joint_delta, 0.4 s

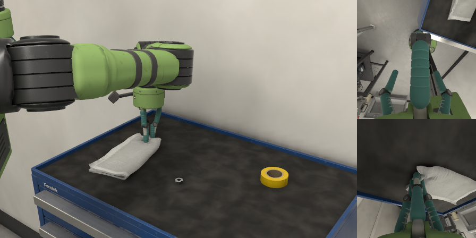R joints 72 48 -81 60 -94 84 -105, 537 -380 975, -8 6 -99, -90 -43 5, 9. L joints 103 5 -82 90 -77 99 -93, 408 -60 1207, 0 0 -100, 0 -100 0, 102. Torso joints 860. Camera -570 -331 1517, 91 -11 -41, -13 -99 -2

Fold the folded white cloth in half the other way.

R502527499566491498540496 L500499500499500500499500
